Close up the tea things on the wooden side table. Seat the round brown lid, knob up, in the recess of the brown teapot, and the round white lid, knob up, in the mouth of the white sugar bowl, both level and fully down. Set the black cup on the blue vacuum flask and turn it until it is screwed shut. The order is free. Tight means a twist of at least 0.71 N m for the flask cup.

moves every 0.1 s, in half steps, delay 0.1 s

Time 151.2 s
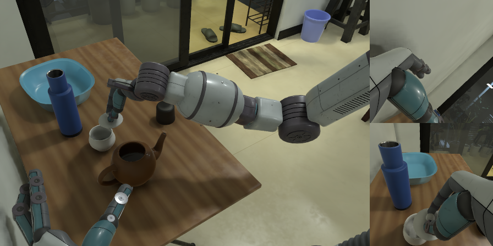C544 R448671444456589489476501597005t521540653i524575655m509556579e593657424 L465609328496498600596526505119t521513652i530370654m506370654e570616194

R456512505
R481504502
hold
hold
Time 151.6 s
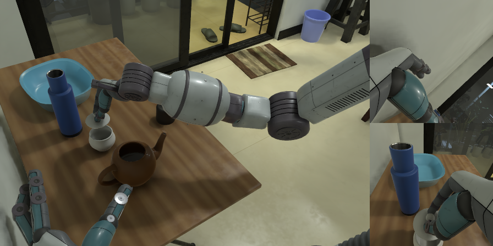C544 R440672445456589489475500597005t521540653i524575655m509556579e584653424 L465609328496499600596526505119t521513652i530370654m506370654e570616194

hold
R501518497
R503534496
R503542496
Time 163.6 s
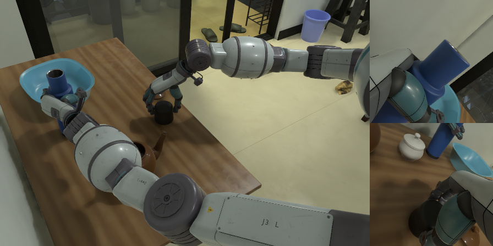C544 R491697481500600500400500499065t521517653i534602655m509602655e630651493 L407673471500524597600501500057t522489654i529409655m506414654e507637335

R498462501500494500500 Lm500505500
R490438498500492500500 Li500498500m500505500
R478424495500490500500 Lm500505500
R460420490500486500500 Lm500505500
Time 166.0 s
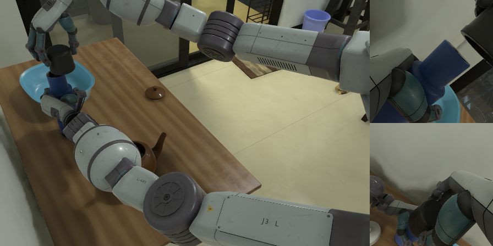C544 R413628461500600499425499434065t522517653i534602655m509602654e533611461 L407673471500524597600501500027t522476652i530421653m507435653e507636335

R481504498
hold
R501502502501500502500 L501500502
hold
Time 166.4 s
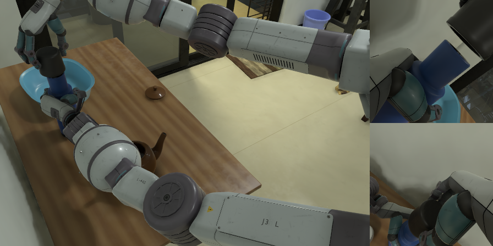C544 R407629460500600500428500431065t522517653i534602655m509602654e527605455 L407673471500524597600501500027t522476652i530421653m507435654e507636335

hold
R500504504
R501508506
R501510506
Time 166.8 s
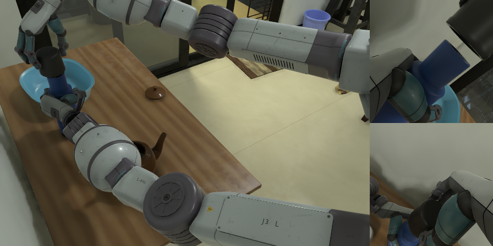C544 R407629460500600500428500431065t522517653i534602655m509602654e527606455 L407673471500524597600501500027t522476652i530421653m507435654e507636335

R500510504
R500508504
R500510504
R500510504
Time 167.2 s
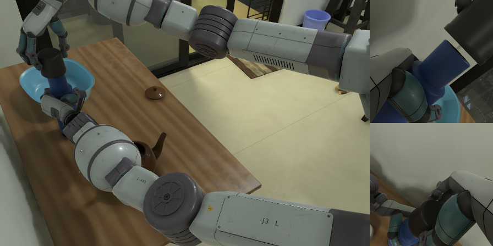C544 R408631461500600500428500431065t522517653i534602655m509602654e528606456 L407673471500524597600501500027t522476652i530421653m507435654e507636335

R501512502
R500510500
R500512500 Lm500512494
R500510500
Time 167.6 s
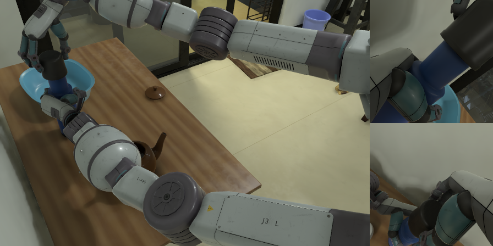C544 R408633461500600500428500431065t522517653i534602655m509602654e528608456 L407673471500524597600501500027t522476652i530421653m506435653e507636335

R500512500
R500510500
R500512500
R500512500
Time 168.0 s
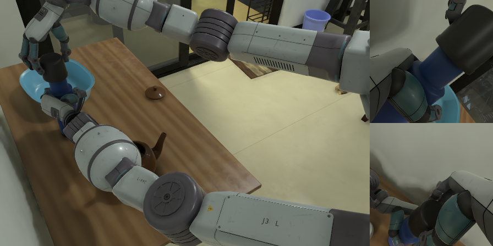C544 R408636461500600500428500431065t522517653i534602655m509602654e528609456 L407672471500524597600501500027t522476652i530421653m505436653e507636335

R500514500
R500512500
R500512500
R500512500
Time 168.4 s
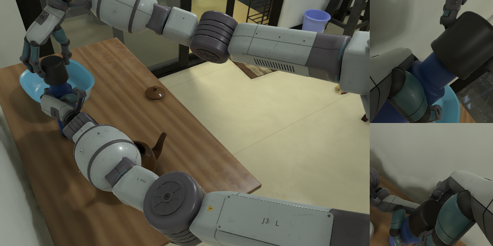C544 R408638461500600500428500431065t522517653i534602655m509602654e528610456 L407672471500524597600501500027t522476652i530421653m505436653e507636335

R500512500
R498512501
R498512501
R500512500
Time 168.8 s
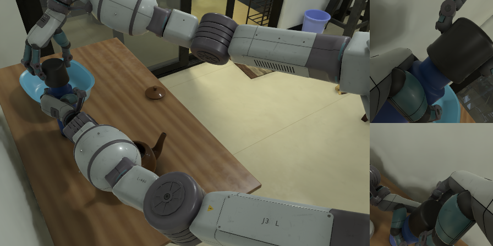C544 R408640461500600500428500431065t522517653i534602655m509602654e529612456 L407672471500524597600501500027t522476652i530421653m505436653e507636335

R500512500
R500512500
R500514500i498485498
R500512500 Lt500478497
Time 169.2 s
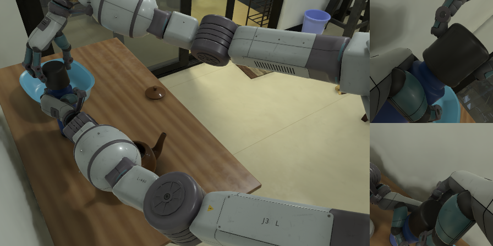C544 R408643461500600500428500431065t522517653i534602655m509602654e529613456 L407672471500524597600501500027t522476652i530421653m505436653e507636335

R500512500
R498512501
R498512501
R500512500
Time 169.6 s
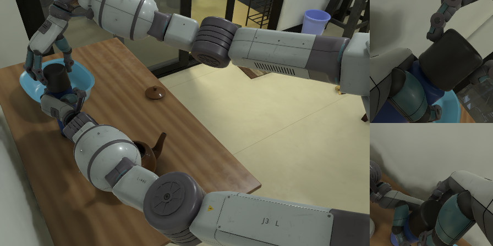C544 R408645461500600500428500431065t522517653i534602654m509602654e529614455 L407672471500524597600501500027t522476652i530421653m505436653e507636335

R500510500
hold
R498502501 L498502501500500500500
hold
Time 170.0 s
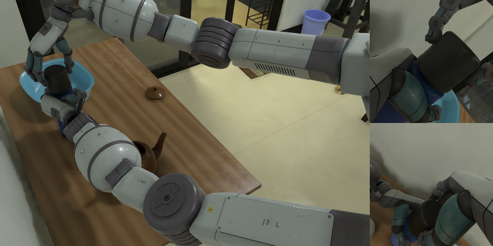C544 R408646461500600500428500431065t523516653i534602654m509601654e529615455 L408672471500524597600501500027t521476652i530421653m505436653e506636334

hold
hold
R499502503t500529495m500488498
hold
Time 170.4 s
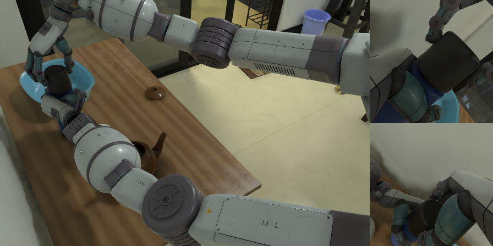C544 R408646461500600500428500431065t524516653i534602654m509601654e529615455 L408672470501523597600500499027t521476652i530421653m505436653e506636334

hold
R499502503500510500500 L495504504
R498504501500526500500 L492504506e500478522
R498504501500550500500 L490502507e500472524
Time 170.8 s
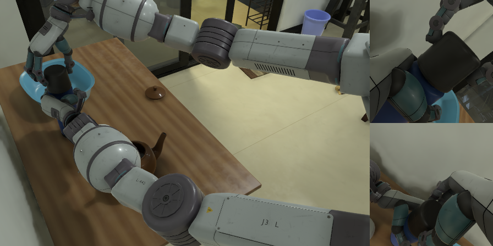C544 R408646461500600500425500434065t522516653i534602654m509601654e530615456 L408672471501523597600500499027t521476652i530421653m505436653e506636334

R498506501500572500500e547572529
R500506500500588500500 L495502503
R501506497500592500500
R500506496501594502500
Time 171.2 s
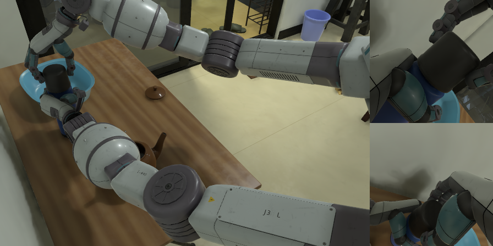C544 R408646461500600499402500479065t519517653i534602654m509602654e537627461 L407672471500524597600501500027t522476652i530422653m505437652e506633337

R501506497502598499500t506528496
R499506498502602499500
R498506496502608499500
R498504496503612501500
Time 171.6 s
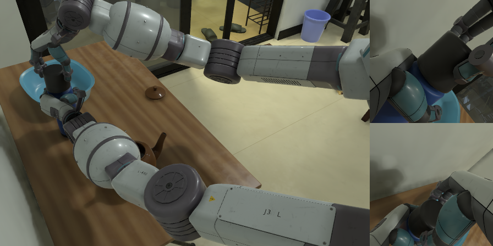C544 R408646462500600499411501545065t521517653i534602654m509602654e539632460 L407672471500524597600501500027t522477652i530422653m505437652e506633337

R497504499504612500500
R497504499504612498500
R498504501504606498500e429444410
R498502501505600497500
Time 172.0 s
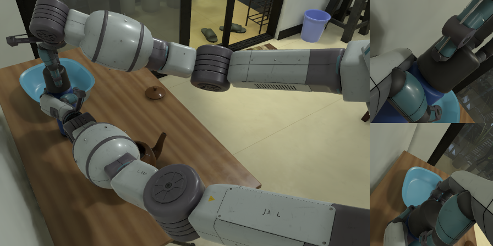C544 R408646461499600497476503597065t521516653i534602654m509602654e525627441 L407672471500524597600501500027t522476652i530422653m505437653e506633337

R499502503505582497500t503519498i498490500m500491499
R498502501506548499500t501505500i500498500m500498500 L497502499
R501500502504514500500t501500500i500501500m500501500
Rt501500500i500501500m500501500 L498502501
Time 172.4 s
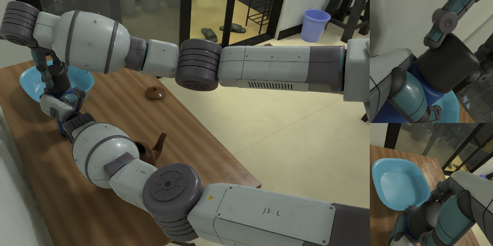C544 R408646461500600499513501599067t520515653i534602655m509602655e517617431 L407672471501524597600501499027t522476652i530422653m505436653e506632337

R500502504502484499500i500502500m500502500
R498502501502450499500t500501500i500502500
R500502500502416499500t500498500i500504500m500504500e561570586 L497502499
R504504503500396500500t499495500i500504500m500505500
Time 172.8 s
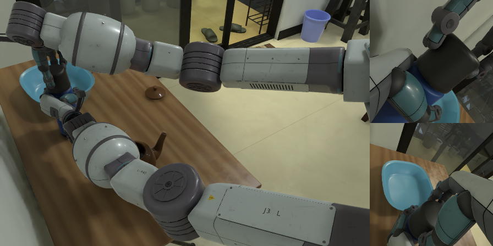C544 R407646461500600500491500600070t522513653i534604655m509604655e520621434 L407672471500524597600501500027t522477652i530422653m505437653e506632337

R502502504498388501500m500503500 L500502500
R500502500496384502500t500497500i499500500m501500500e571538590 L500502500
R500500500496382502500m500499500
R501500502496388502500t500501500 Lt499478497i499509498m502512495
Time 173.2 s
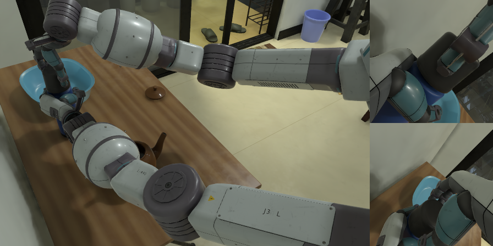C544 R408647461501600501417500556077t521509653i534607655m509607655e537633456 L406672471500524597600501500027t522477652i530422653m505437653e506633337

R501498502496394502500
R500500500496398502500
R498500501496402502500e496464515 Lm500510495
R499502503496406500500t500502500m500498500e483446506
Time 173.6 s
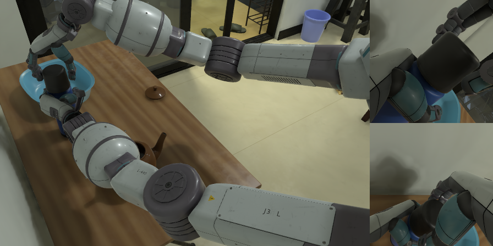C544 R408646461500600501400500496077t521510653i533607655m509607655e540632461 L406673471500524597600500500027t522477652i529422652m507437653e506633337

R499498503496412500500t500505500m501500500
R498500501496414500500e452424474
R497498499498428501500t500504500
R498498501498460501500t500504500
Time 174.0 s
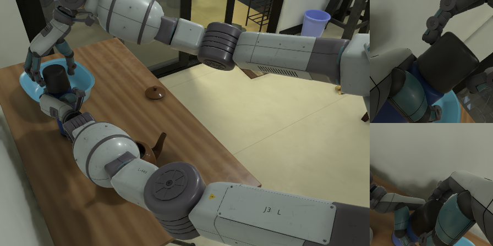C544 R408646461500600500424500435072t521514653i533607655m510607655e532616458 L406672471500524597600500500027t522477652i529422652m507437653e506632337

hold
R499502503499502498500t500501500m499499500
R498500501500506500500t500509499i500495500m499494499 L501502502
R497502499t501519498i500490500m499489499
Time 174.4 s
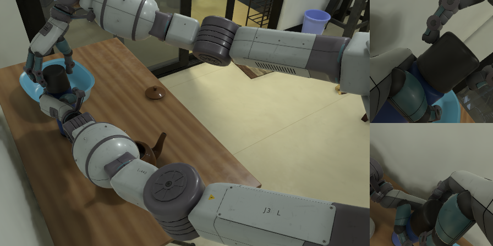C544 R408646461500600500426499432069t522516653i533606655m509606655e530614457 L406672471500524597600500500027t522476652i529422652m507437653e506632337

R500502500500516500500t502526496i499487499m500487498
R500502500500546500500
R501502502500572500500t502528495i499486499m500486498 L501502502
R501502502500584500500e551550542
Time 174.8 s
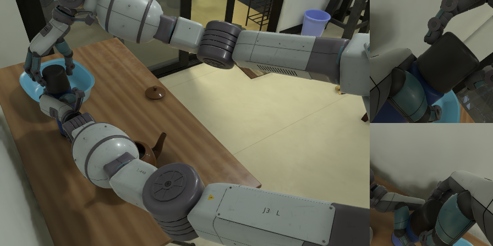C544 R408646461500600500411500455065t521518653i534603655m509604654e537622462 L407672471500524597600500500027t521476652i529422652m507437653e506632337

R498502501500588500500
R497502499502590499500
R499504498503594501500 L497502499
R498504501503596501500
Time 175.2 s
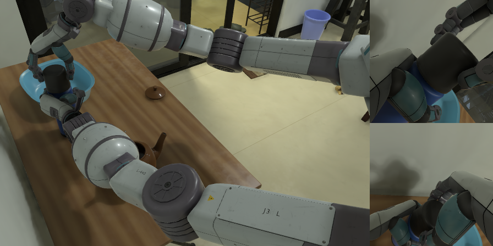C544 R408646461501600499400501508065t522517653i534602655m509603654e541627466 L407672471501524597600500499027t521476652i529422653m507437653e505632337

R499504503503602501500
R496504502502610499500e455490448
R496502502502616499500
R497502504504618498500
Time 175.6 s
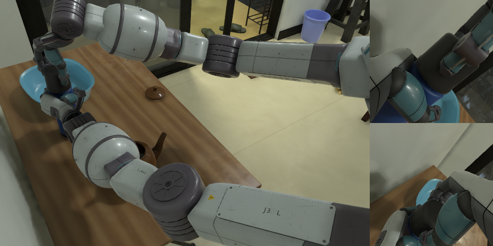C544 R408647461500600498431501572065t521517653i534602655m509603655e537628460 L407672472501524597600501499027t521476652i529422652m507437653e506632337

R499502503504612498500
R501502502505602497500
R501502502505588497500 Lt502478497m500511495
R501502502505556497500
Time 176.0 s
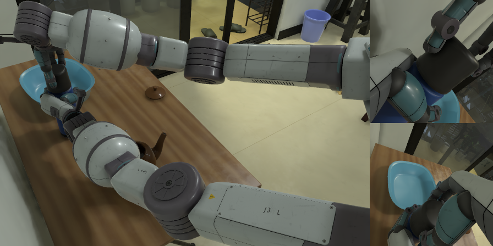C544 R407647461499600498498502600065t522518653i534603655m510604655e523620441 L407672472500524597600501500027t521477652i529422652m507437653e506632338

hold
hold
R504500505 L501502497
hold
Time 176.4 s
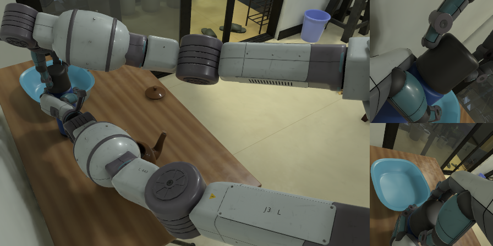C544 R407647461499600499514501599065t523518653i534603655m510603655e517614432 L407672472499524597600502500027t521477652i529423652m506437653e507633338

R503500501 L497504495
hold
hold
L500502496
